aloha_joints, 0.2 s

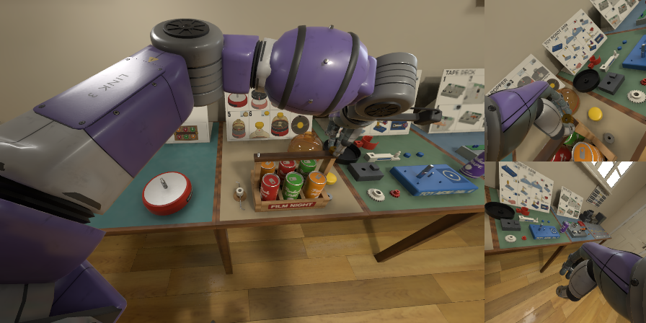R joints 152 97 -97 129 -106 88 -131, 408 -400 268, 0 0 -100, 94 -34 0, 22, tips 15 28 125, 23 65 125, 6 65 125, -10 40 66. L joints 132 14 -100 87 64 -81 88, 603 -17 198, 0 0 -100, -98 -20 0, 17, tips 17 -30 124, 24 -61 126, 6 -62 125, -10 -41 58. Torso joints 379. Base. Head 29 44. Camera 174 40 482, 63 35 -69, 49 -87 0
[2.299, 0.240, -1.740, 1.518, 1.121, -1.416, 1.540, 0.18, 0.017, -0.030, 0.124, 0.024, -0.061, 0.126, 0.006, -0.062, 0.125, -0.010, -0.041, 0.058, 2.659, 1.691, -1.702, 2.248, -1.858, 1.536, -2.279, 0.22, 0.015, 0.028, 0.125, 0.023, 0.065, 0.125, 0.006, 0.065, 0.125, -0.010, 0.040, 0.066, 0.379, 0.000, 0.000, 0.000, 0.507, 0.766]

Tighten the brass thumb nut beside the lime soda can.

[2.275, 0.370, -1.706, 1.578, 1.175, -1.153, 1.090, 0.02, 0.016, -0.044, 0.120, 0.023, -0.054, 0.123, 0.006, -0.055, 0.122, -0.010, -0.042, 0.056, 2.660, 1.690, -1.700, 2.248, -1.857, 1.539, -2.279, 0.22, 0.015, 0.028, 0.125, 0.023, 0.066, 0.126, 0.006, 0.065, 0.125, -0.010, 0.040, 0.066, 0.378, 0.000, 0.000, 0.000, 0.507, 0.766]
